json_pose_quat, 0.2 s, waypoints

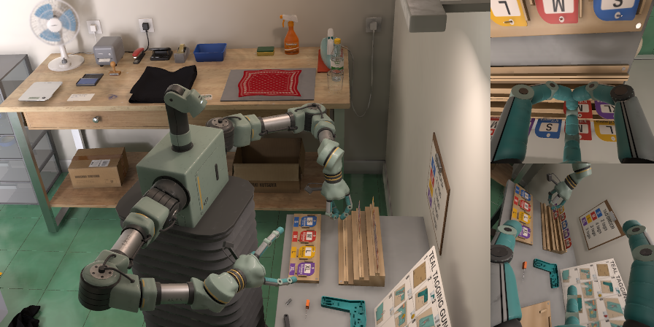R 403 -220 278, 31 93 -20, 89 -21 40, 142, tips 0 -82 147, 71 41 147, -71 41 147. L 465 222 92, 13 -4 -99, -67 73 -12, 4, tips 0 9 133, 8 -5 133, -10 -6 147. Base. Camera 875 -1336 1383, -36 75 -55, 92 38 -8
{"right": {"position": [0.403, -0.220, 0.278], "rotation": [0.253, -0.519, -0.575, -0.579], "gripper": 0.142, "thumb": [0.000, -0.082, 0.147], "index": [0.071, 0.041, 0.147], "middle": [-0.071, 0.041, 0.147]}, "left": {"position": [0.465, 0.222, 0.092], "rotation": [0.055, -0.364, 0.929, -0.043], "gripper": 0.004, "thumb": [0.000, 0.009, 0.133], "index": [0.008, -0.005, 0.133], "middle": [-0.010, -0.006, 0.147]}, "base": [0.000, 0.000, 0.000]}

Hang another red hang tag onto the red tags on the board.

{"right": {"rotation": [0.253, -0.519, -0.575, -0.580]}, "left": {"position": [0.504, 0.222, 0.110], "rotation": [0.246, -0.366, 0.896, -0.049], "index": [0.009, -0.005, 0.132]}}
